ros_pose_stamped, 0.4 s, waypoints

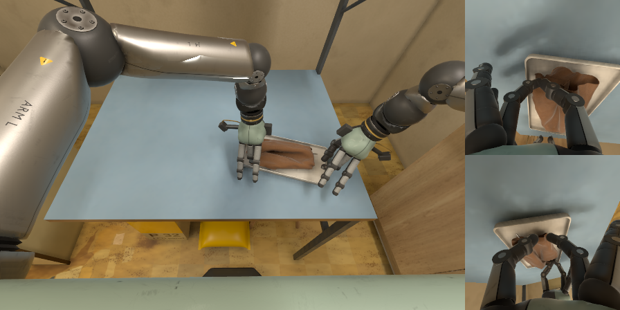R 466 -285 49, 1 39 -92, -95 30 11, 12, tips 0 -16 145, 23 102 129, 0 14 147, -23 101 131. L 502 -74 27, -16 -10 -98, 95 -29 -13, 0, tips 0 4 144, 23 -85 142, 0 -6 148, -23 -85 142. Base. Camera 127 -3 575, 57 0 -82, -1 -100 0
right_pose: {position: {x: 0.4663, y: -0.2851, z: 0.0486}, orientation: {x: -0.571, y: 0.796, z: 0.158, w: 0.123}}
right_gripper: {position: 0.0122}
right_thumb: {thumb_x: 0.0000, thumb_y: -0.0159, thumb_z: 0.1450}
right_index: {index_x: 0.0230, index_y: 0.1024, index_z: 0.1295}
right_middle: {middle_x: 0.0000, middle_y: 0.0140, middle_z: 0.1469}
right_ring: {ring_x: -0.0230, ring_y: 0.1009, ring_z: 0.1307}
left_pose: {position: {x: 0.5023, y: -0.0735, z: 0.0266}, orientation: {x: -0.798, y: -0.594, z: 0.097, w: 0.007}}
left_gripper: {position: 0.0000}
left_thumb: {thumb_x: 0.0000, thumb_y: 0.0036, thumb_z: 0.1439}
left_index: {index_x: 0.0230, index_y: -0.0850, index_z: 0.1420}
left_middle: {middle_x: 0.0000, middle_y: -0.0065, middle_z: 0.1479}
left_ring: {ring_x: -0.0230, ring_y: -0.0852, ring_z: 0.1419}
base: {forward: 0.0000, left: 0.0000, turn_left: 0.000}

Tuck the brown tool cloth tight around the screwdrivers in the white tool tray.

right_pose: {position: {x: 0.4663, y: -0.2852, z: 0.0487}, orientation: {x: -0.571, y: 0.796, z: 0.158, w: 0.123}}
right_gripper: {position: 0.0124}
right_thumb: {thumb_x: 0.0000, thumb_y: -0.0160, thumb_z: 0.1444}
right_index: {index_x: 0.0230, index_y: 0.1017, index_z: 0.1291}
right_middle: {middle_x: 0.0000, middle_y: 0.0144, middle_z: 0.1470}
right_ring: {ring_x: -0.0230, ring_y: 0.1032, ring_z: 0.1285}
left_pose: {position: {x: 0.5046, y: -0.0744, z: 0.0420}, orientation: {x: -0.799, y: -0.594, z: 0.097, w: 0.007}}
left_thumb: {thumb_x: 0.0000, thumb_y: -0.0204, thumb_z: 0.1289}
left_index: {index_x: 0.0230, index_y: -0.0810, index_z: 0.1440}
left_middle: {middle_x: 0.0000, middle_y: 0.0354, middle_z: 0.1170}
left_ring: {ring_x: -0.0230, ring_y: -0.0812, ring_z: 0.1439}
